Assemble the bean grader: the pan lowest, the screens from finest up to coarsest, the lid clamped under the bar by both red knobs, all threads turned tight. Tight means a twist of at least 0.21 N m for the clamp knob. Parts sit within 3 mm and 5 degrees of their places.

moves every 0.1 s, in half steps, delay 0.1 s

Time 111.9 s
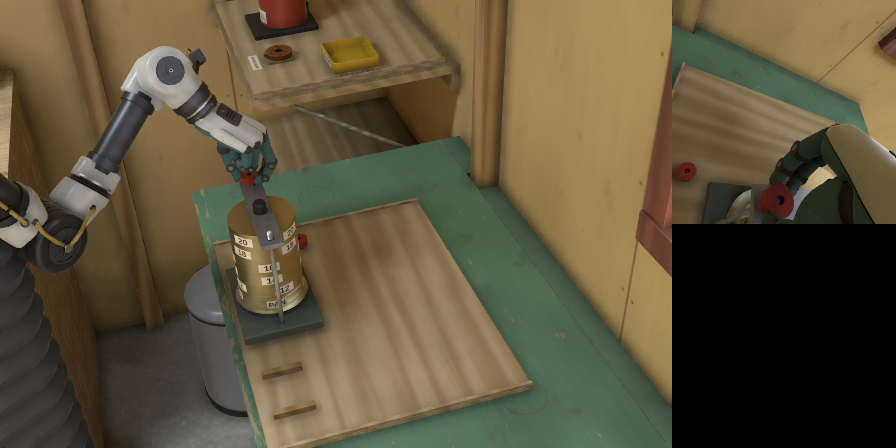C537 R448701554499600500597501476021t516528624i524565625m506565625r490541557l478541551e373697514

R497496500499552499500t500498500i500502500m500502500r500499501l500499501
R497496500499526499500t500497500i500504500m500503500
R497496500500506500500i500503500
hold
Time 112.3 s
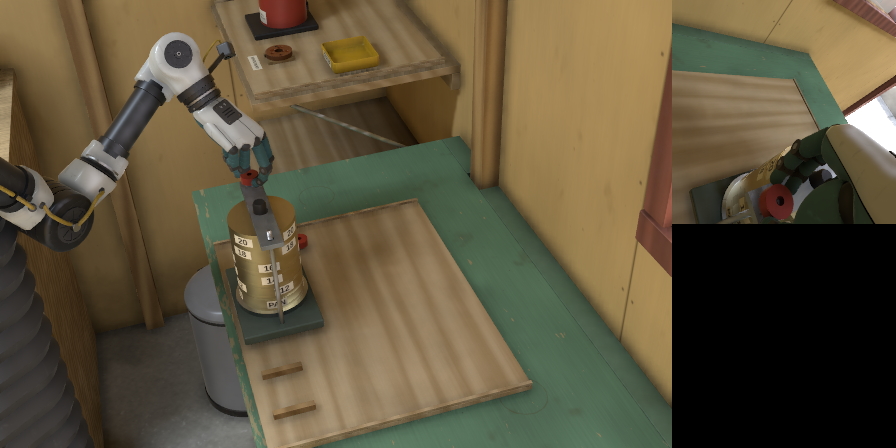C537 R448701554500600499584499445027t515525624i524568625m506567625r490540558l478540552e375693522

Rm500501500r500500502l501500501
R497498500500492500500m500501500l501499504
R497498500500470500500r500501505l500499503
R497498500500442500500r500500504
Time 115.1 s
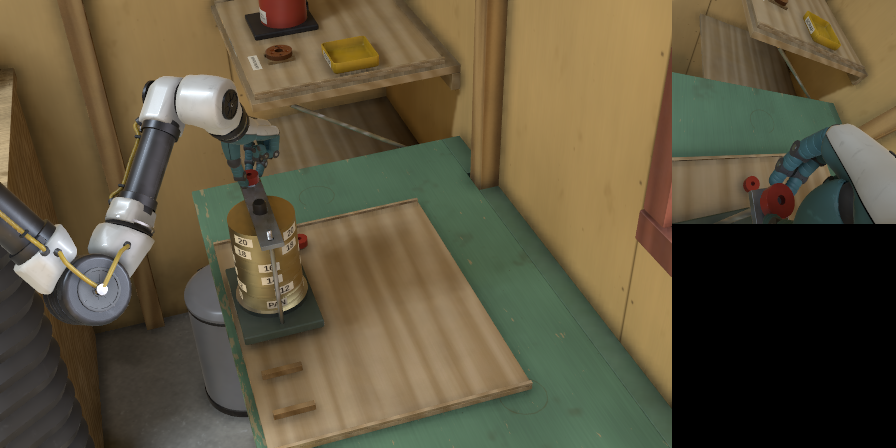C537 R448701553499600500545500589022t515528624i524565625m506565625r490540561l479540555e400691474

R499496501499594499500
R499496501499596499500r500501497l500501498
R499496501497598500500
R499496501497600500500
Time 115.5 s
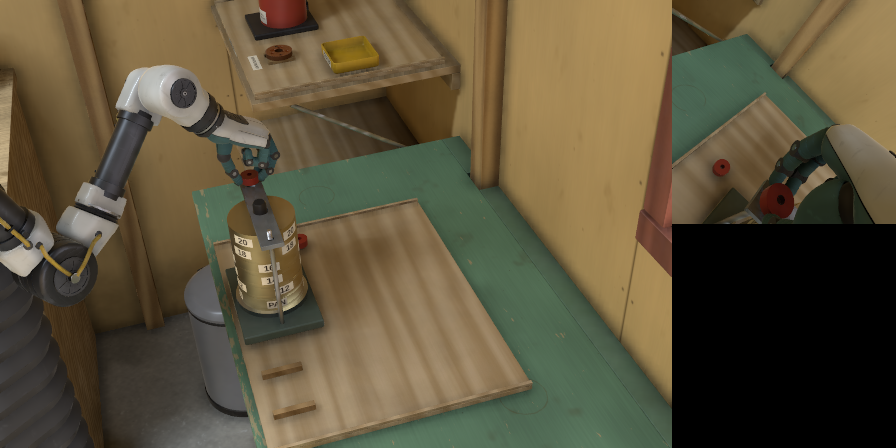C537 R448701554499600501593500537021t515528624i524565625m506565625r491541558l479540552e381700497

R497496500499604499500t502519494r499501499l500501499
R497496500499602499500t501513496i498493498m500494498
R497496500497584500500t500504499i500498499m500498499r500500501
R497496500497556500500t500499500i500501500m500501500r501499500l500499501
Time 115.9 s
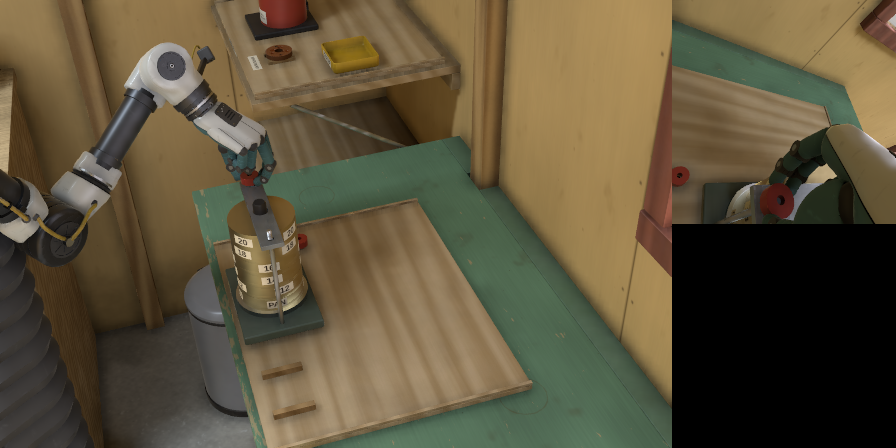C537 R448701554500600501593500464022t515528624i524565625m506565625r490542556l478541551e373696517

R497496500499506499500t500497500i500503500m500503500
R497496500500458500500t501498500
R496496498500422500500i500502500
R496496498500400500500
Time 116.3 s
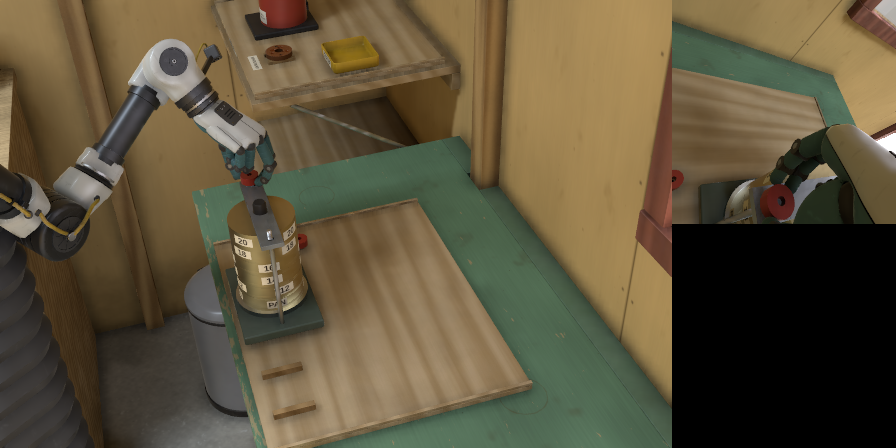C537 R448701554500600500596500471028t515525624i524567625m506568625r491541557l478540552e374695519

R497496500500396500500i500501500r500500501
R499496501500400500500r499500503l501499503
R499496501500404500500r499499504
R496496501501406501500m500501500r500498503
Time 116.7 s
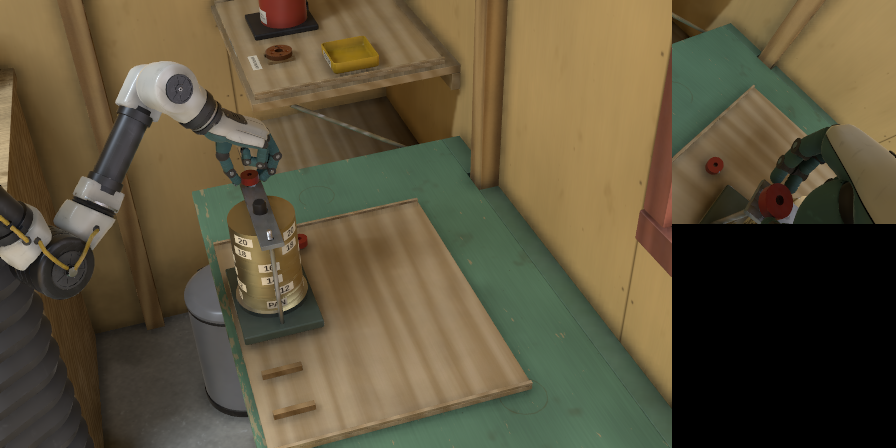C537 R448701553500600499585500553029t515525624i524568625m506568625r490540559l479539554e382699496

R496496501501408501500r500500505l500500502
R496498501501408501500
R496498501501408501500l500500502
R496496501501404501500r500500502l500500502
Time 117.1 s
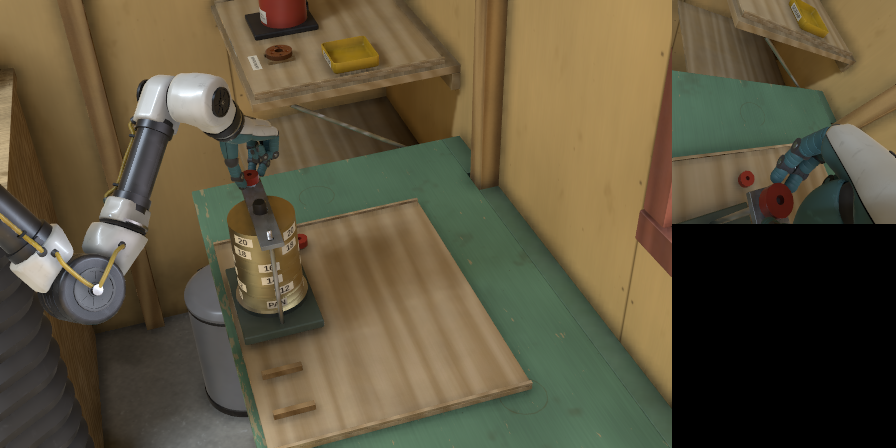C537 R448701553501600499539501592029t515525624i524569625m506569625r490540564l478539556e397693478

R499496501501398504500r500500502
R499496501500394503500l500500502
R500496503501396501500t500504500i499496500m500495500l501500502
R500496503501414501500m500500501
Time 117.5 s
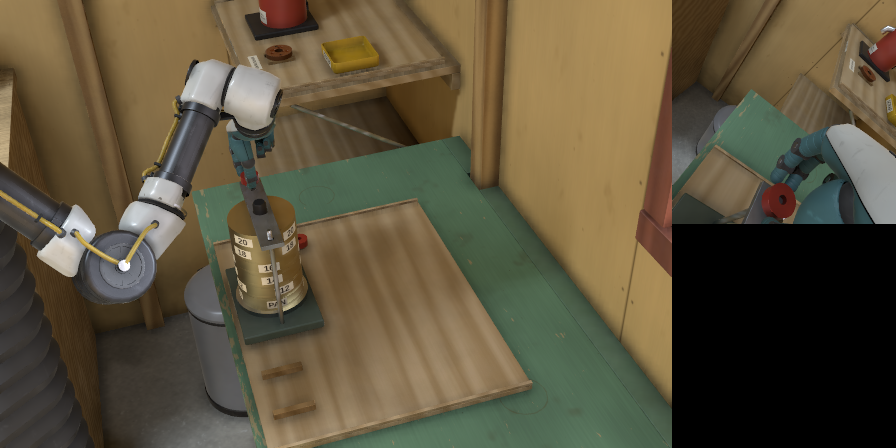C537 R448701553501600499463501593029t515525624i524568625m506569625r490540566l478539558e411682475

R499494501501440501500t500504500i500496500m500501500
R497494500501488501500t500501500i500499500m500499500
R497496500500538500500t500508498i500497499m500494498r500500499l500500499
R497498497499576499500t500517495i499494498m500491497r500500497l500500497
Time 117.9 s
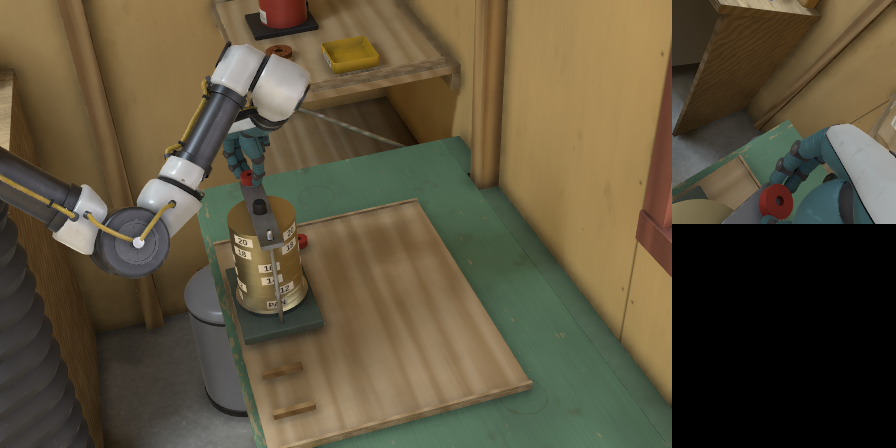C537 R448701554500600500439500579025t516526625i524566625m506567625r490540566l479539559e414680485

R496498498500598500500t502520493i498491497m500491496
R496496501500606500500t502518494r500500497l501500497
R497496503501606499500t503518495i498490498m499490497r500500497l501501498
R497496503500600497500i499490497l501501498
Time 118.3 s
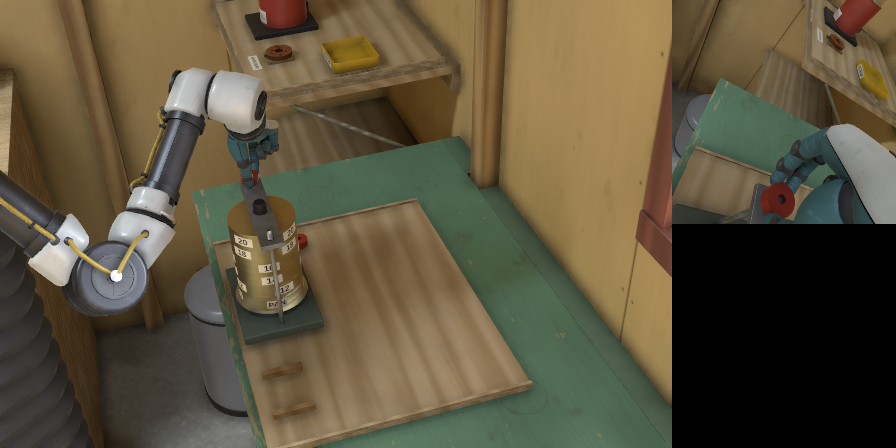C537 R448701553499600499508501600022t514529624i524565625m506566625r490540563l479539556e408684471

R497496503499594499500r500500497l500500498
R499496501499594499500l500500498
R499496501499592499500r500500497l500500498
R499496501499594499500
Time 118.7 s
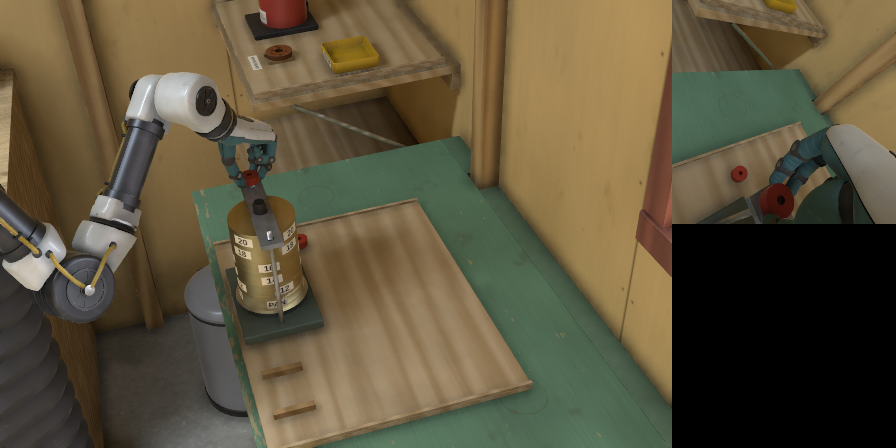C537 R448701554500600500571500570021t515528624i524565625m506565625r491540559l479540553e391696483

R499496501499594499500t503519494r499501498l500501498
R497496500497600500500
R497496500497604500500
R499496501497606500500t502516495i498493498m500493497r500501499
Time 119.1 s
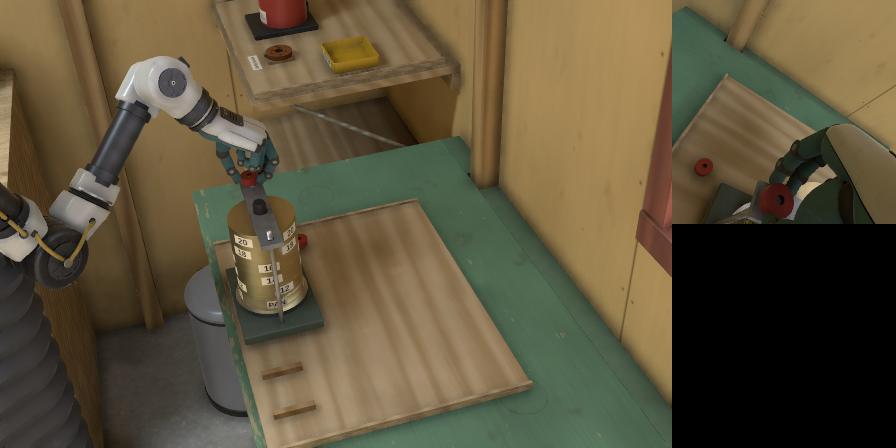C537 R448701554499600501600500505021t515528624i524565625m506564625r490541557l479541551e375699507

R497496500499590499500t500506499i499497499m500497499r500501500
R497496500499566499500t500499500i500501500m500501500r500500501
R497496500500536500500t500497500i501503500m500503500r500499501
R497496500500512500500
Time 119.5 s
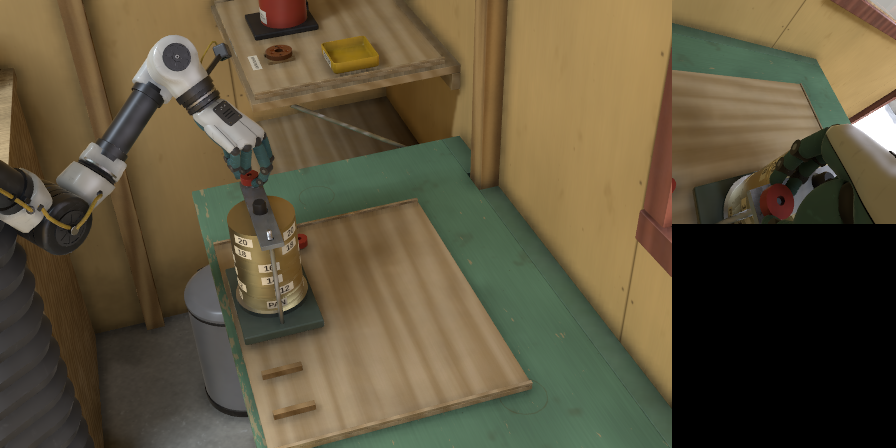C537 R448701554500600500585500448024t515526624i524566625m506566625r490541557l479541551e374694521

Ri500502500
Ri499500500
R497496500500496500500
R497496500500478500500i500499500
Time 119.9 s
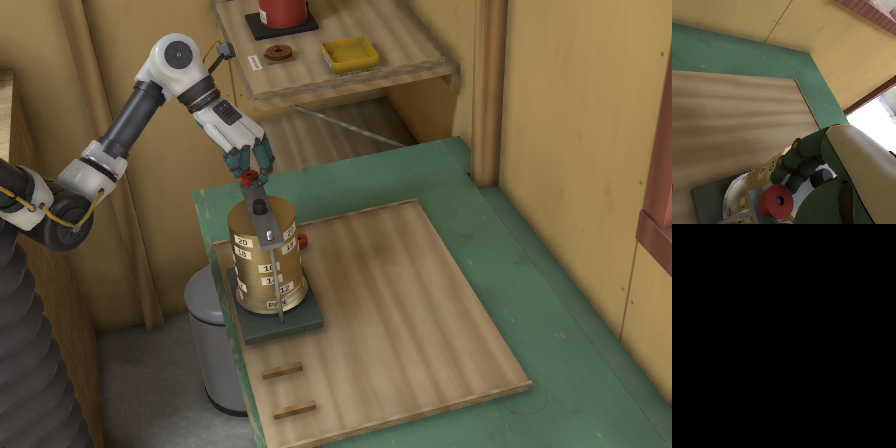C537 R448701554500600500584500446028t515525624i524568625m506568625r490540558l479541551e375693522

R497498500500456500500i501500500m500501500r500500502l500499501
R497498500500426500500i500501500
R496496498500404500500r500501504l500499505
R497496497500398500500r500500504
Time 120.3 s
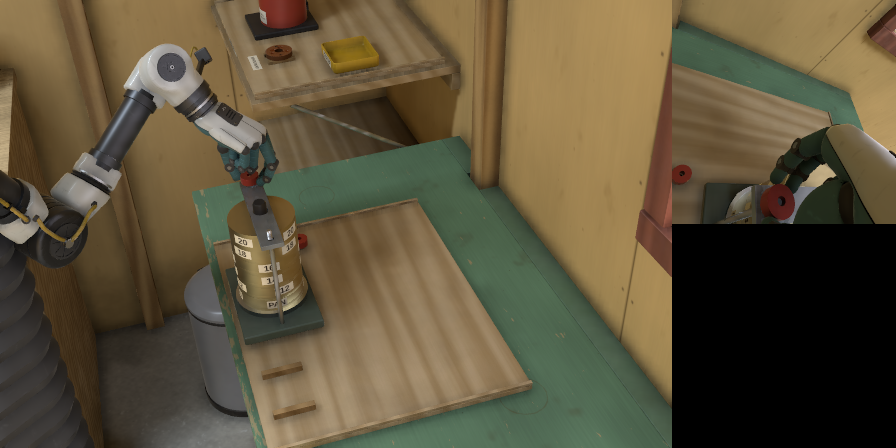C537 R448701554500600500599500486028t515525624i524568625m506568625r490540559l478540552e373696516

R499496499500400500500m501500500r500500504
R499496501500402500500l500500502
R497496503500404500500r500500502l500500502
R496496501501408501500r500500502
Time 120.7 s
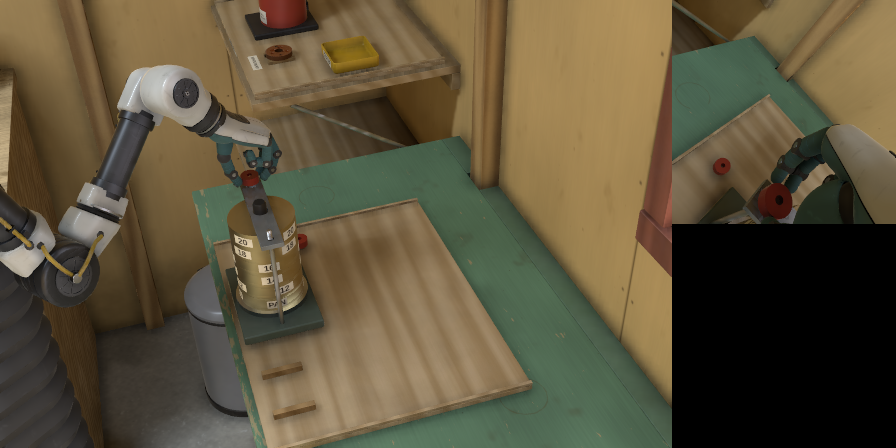C537 R448701553500600499581500558029t515525624i524568625m506569625r490540564l478540557e382699496

R496496501501408501500
R496498501501408501500l501500501
R496498501500404503500r500500501
R499496501501400504500
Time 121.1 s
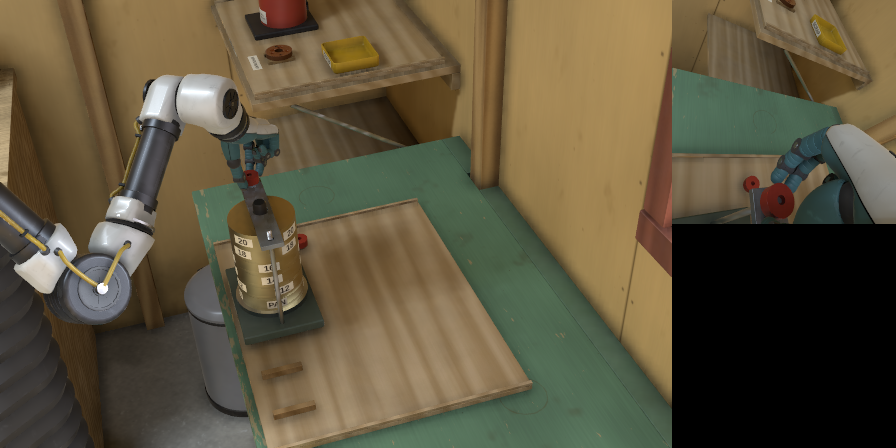C537 R448701553501600499524501597029t515525624i524568625m507569625r490540565l479540558e400691474

R501496501501396504500l500499501
R500496500501394501500t500503500i500498500m500497500
R499496501501408501500t500504500i500496500m500495500
R497496503501434501500t500504500m500495500
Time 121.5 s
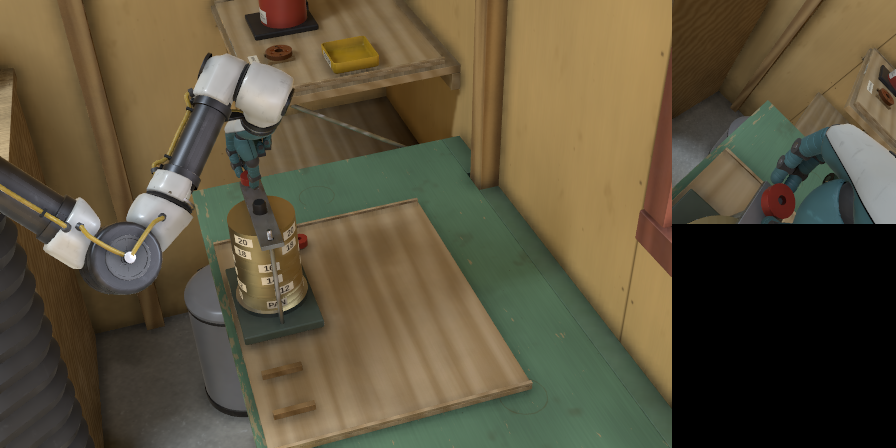C537 R448701553501600499449501586026t515526624i524567625m507567625r490540566l479539560e412681478

R497496500500480500500t500499500i500496500m500501500
R497496500500530500500i500496500
R497496497500568500500t499504499i499500500m500498499
R497498497499596499500t501511498i499498499m500493498r500500498l500501498
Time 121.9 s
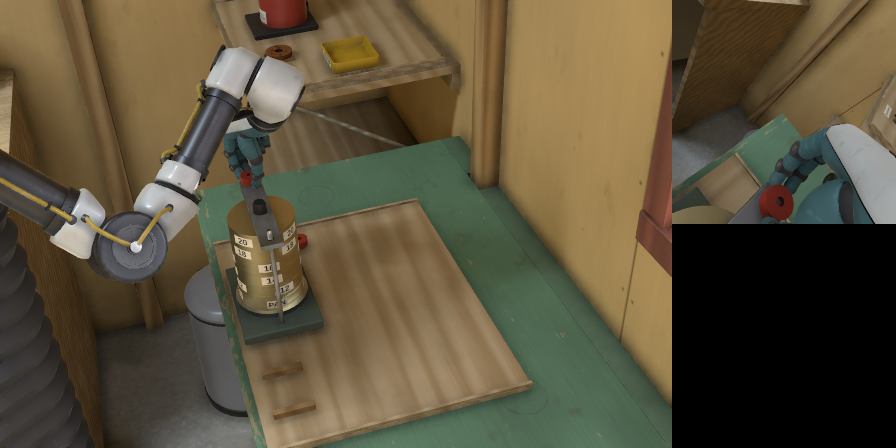C537 R448701554500600500447500585026t515525624i524564625m507567625r490540566l479539560e413680483

R497498500500606497500t502514497i499496498m500492498r500500497l501500497
R499498501501604499500t502514497i499493498m499491497l501501497
R497498503501602499500t502515496i498491498m499489497r500500497l501501497
R497496503500596500500t502517495i498490497m499489496r500500497
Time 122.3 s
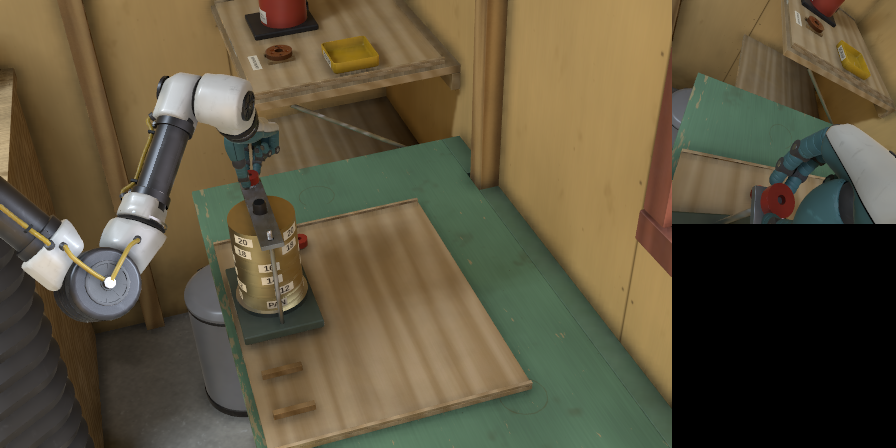C537 R448701553500600500523500597022t516528624i524565625m506566625r490540563l479540557e405686471

R499496501500592500500t502519494m500489496r500500497l500500498
R499498501499590499500r500500497l500500498
R499496501497592500500l500500498
R499498501497594500500t501519494r500501497l500501498
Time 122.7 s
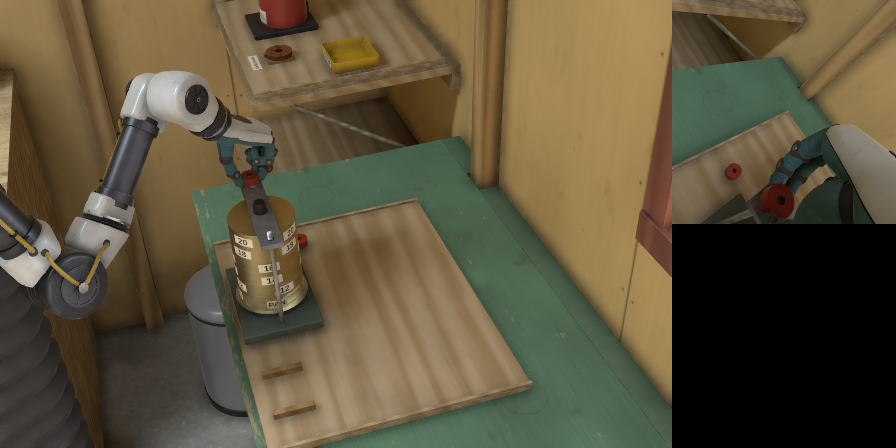C537 R448701554500600501580500560022t516528624i524565625m506565625r490540560l479540554e387698488

R499498501497598500500
R497498500497602500500
R497498500497604500500t500517495i499491498m500491497l500501499
R497496500497592500500t500508498i499496499m500496498
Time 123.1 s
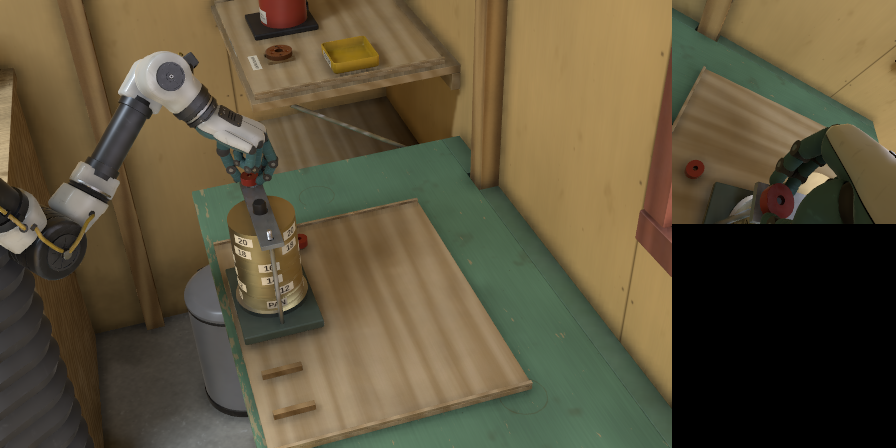C537 R448701554500600501599501488022t516528624i524565625m506565625r491541557l479541552e374698511

R497496500499570499500t500499500i500501500m500501500l500500501
R497496500499528499500t500497500i500503500m500502500l500499501
R496496498500482500500i500503500m500502500
R496498498500442500500
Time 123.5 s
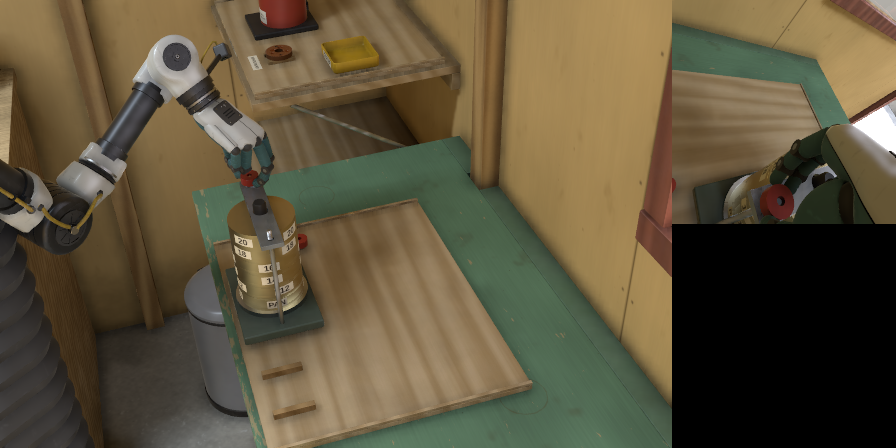C537 R448701554500600500588500453026t516525624i524567625m506567626r491541557l478541552e374694521

R499496499500416500500
R499496499500406500500
R499496501500404500500m500501500r500500501
R499496501500404500500r500500502l500500501
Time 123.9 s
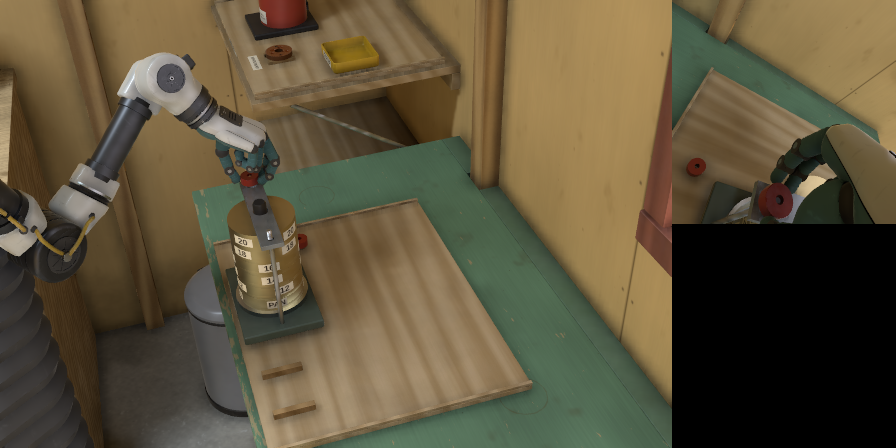C537 R448701553500600499599500514028t516525624i524568625m506568626r491541557l478541552e374698510

R496496501501408499500t499501500i500499500m500498500r500499506l501498506
R496496501501420501500t499500500i500495500m500494500r499499508l501498507
R496496501501438501500
R496496501501474501500t499500500i499500500m500499500
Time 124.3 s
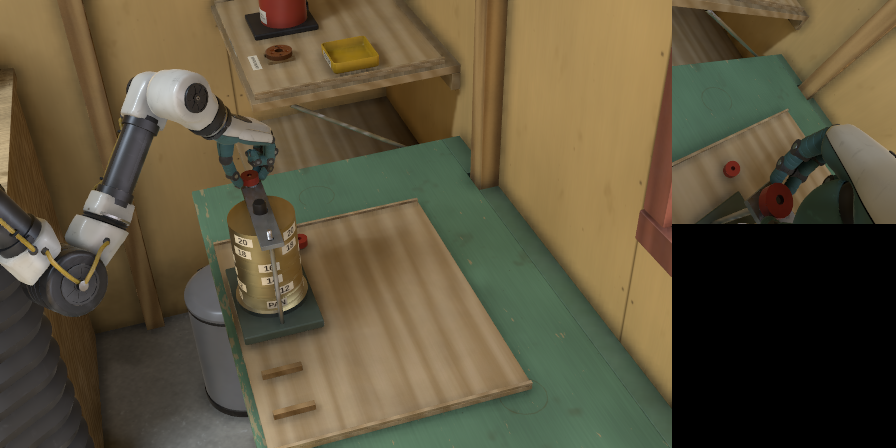C537 R448701553501600499571500570026t515525624i524566626m506566626r490540564l479539559e386698490

R496498501501516501500t500507499i499498499m500497498
R494498503501554501500t501514497i499494498m500494497r500500497l500500498
R496498501500578500500t502520494i499490497m500490496l501500497
R497498503500592500500
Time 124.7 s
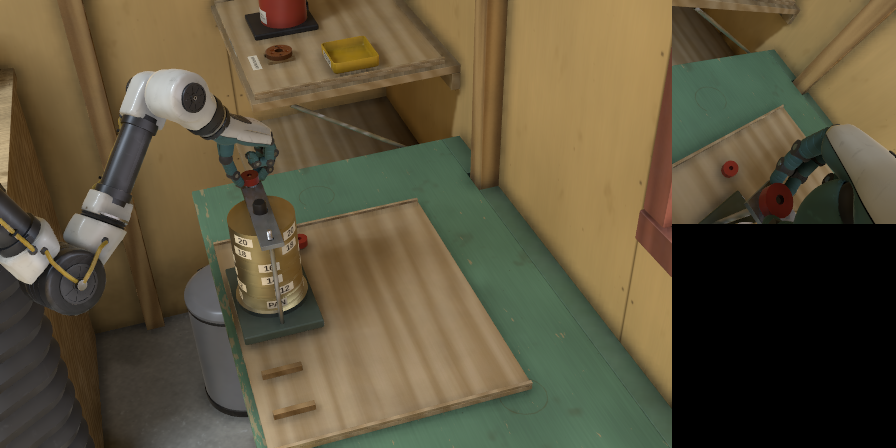C537 R448701553500600500583500556023t514528624i524566625m506565625r490540564l479539559e385699491

R499496501499598499500t504519495i498490498m499489496r500500497l501501497
R499496501499600499500t504518495
R499498501499598499500i498490497r500500497l500500498
R499498501500588500500t502510497i499495498m500495498r500500499
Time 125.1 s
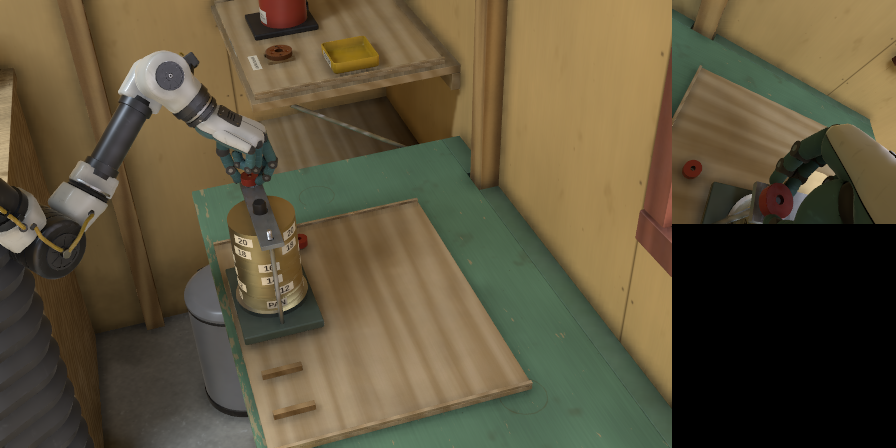C537 R448701553500600500599500487022t514528624i524565626m506564625r490540561l479540555e373698512

R499496501500568500500t500501500i501500500m501500500r500500502l500500501
R497496500499544499500t500498500i500503500m501503500r500500502
R497496500499520499500t500498500i500503500
Rm500502500
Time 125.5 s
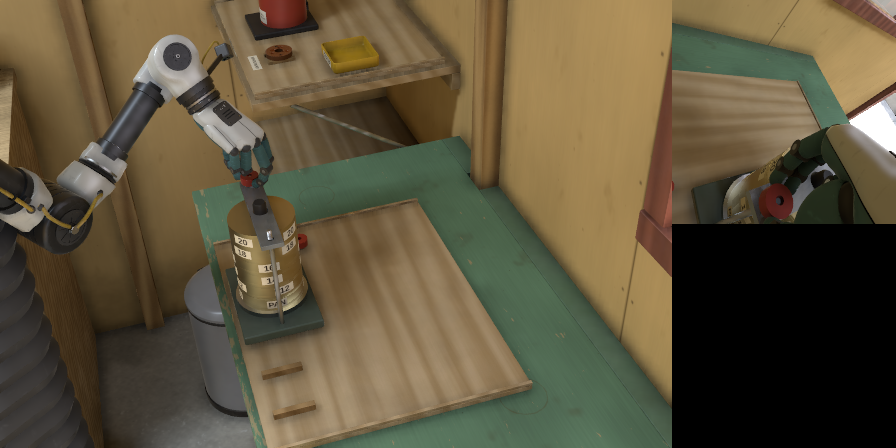C537 R448701554500600500585499447026t513526624i524567625m507566625r490540562l479539556e375693521

hold
Rm500502500
Rt501500500r500500502l500500502
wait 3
R496476498t501494500i500507500m500506500r500500501l501500501
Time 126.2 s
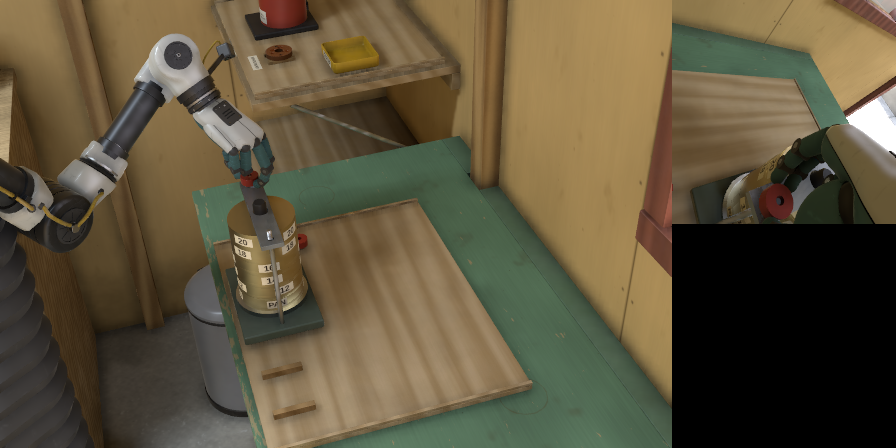C537 R448701554500600500584499446029t514525624i524568625m507569625r490540564l478539558e375693522

R500462503
R514476522r500500502
R533502543l500500501
R545530556500502500500t500499500
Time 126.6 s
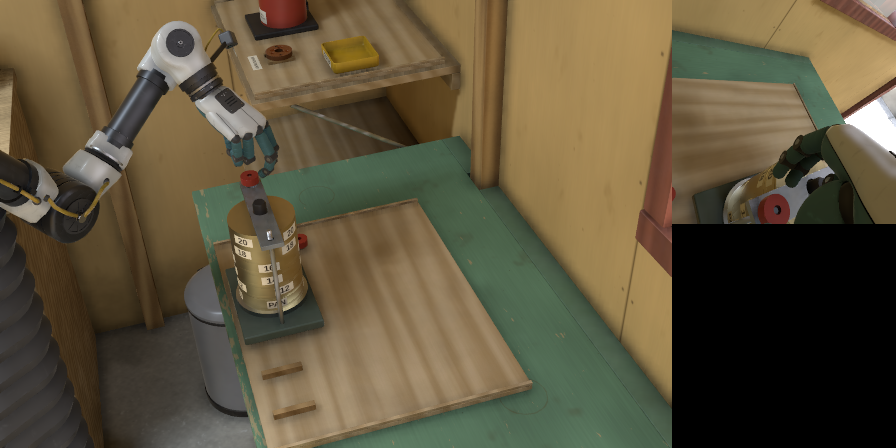C537 R450697557500600500584499446040t515519624i524575625m507575625r490540565l479539559e377691524

R548552559
R543570553500502500500
R533580546
R522590531
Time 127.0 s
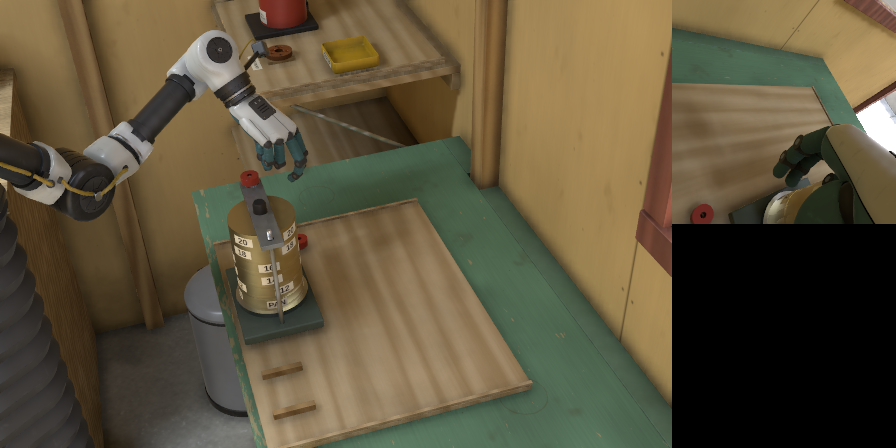C537 R461712570500600499583500445041t515519624i524575625m507575625r490540566l479539559e384684530

R510596518501502499500
R503596506
R499588501
R496570498
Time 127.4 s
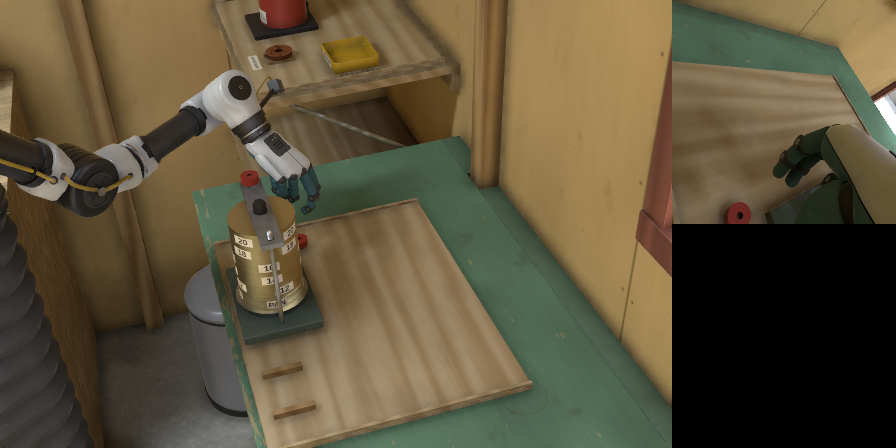C537 R463731573500600499583500444041t515519624i524575625m507575625r490540566l479539559e385684530

R497544500
R497522500
hold
hold
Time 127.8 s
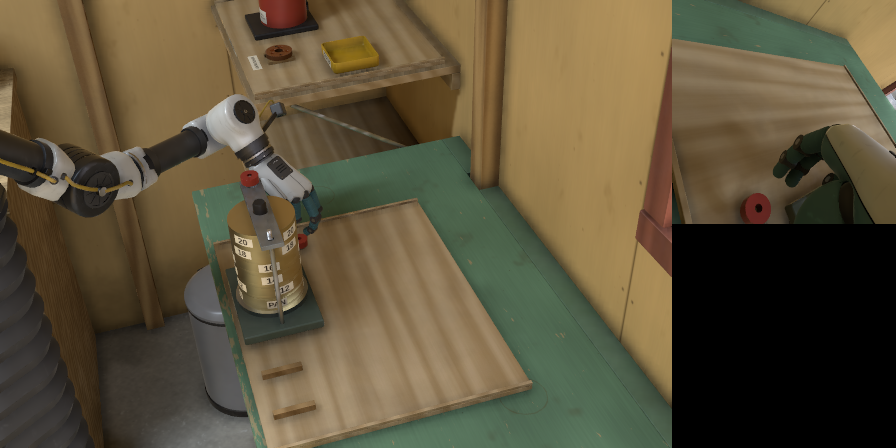C537 R463741573500600499583500444041t515519624i524575625m507575625r490540566l479539559e385683530

hold
hold
R497516500
R497536500503502500500t500504500i500495500m500495500
R497542500
